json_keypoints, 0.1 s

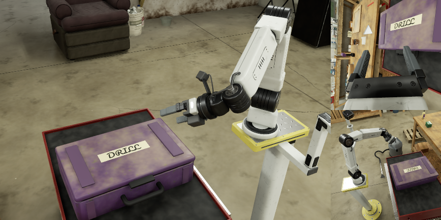R 544 120 311, 61 -62 -50, -74 -21 -64, 68. Camera 886 811 829, -35 -76 -54, -91 41 1
{"arm": {"points": [471.8, 194.7, 370.7, 577.1, 129.5, 338.9, 511.8, 110.9, 282.9]}}

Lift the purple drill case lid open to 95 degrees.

{"arm": {"points": [475.3, 210.6, 311.7, 587.3, 150.9, 296.1, 534.3, 134.4, 227.7]}}
